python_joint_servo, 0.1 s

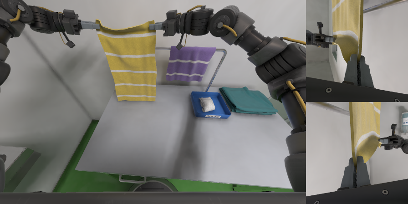R joints 98 26 -73 79 -29 11 83, 707 2 1296, 44 89 -14, -90 42 -14, 3. L joints 103 39 -73 47 -53 55 53, 724 265 1295, 33 -94 -14, 94 31 13, 3. Torso joints 709. Base. Head 0 47. Camera 130 0 1404, 68 0 -73, 0 -100 0
right.servo_j([1.705, 0.459, -1.271, 1.380, -0.508, 0.188, 1.456])
right.gripper.move(0.003)
left.servo_j([1.789, 0.677, -1.280, 0.813, -0.931, 0.962, 0.931])
left.gripper.move(0.003)
torso.move(0.709)
base.move(0.000, 0.000, 0.000)
head.move(-0.001, 0.822)

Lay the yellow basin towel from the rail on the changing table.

right.servo_j([1.705, 0.446, -1.275, 1.360, -0.507, 0.140, 1.457])
right.gripper.move(0.000)
left.servo_j([1.777, 0.667, -1.252, 0.805, -0.916, 0.899, 0.947])
left.gripper.move(0.000)
head.move(-0.003, 0.822)
